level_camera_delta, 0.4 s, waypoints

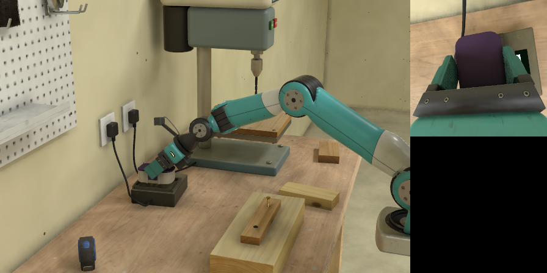R -146 644 1622, -74 66 11, 23 11 97, 73. Camera 741, 0 32 95, 100 0 0

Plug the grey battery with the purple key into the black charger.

R500506501504500499490
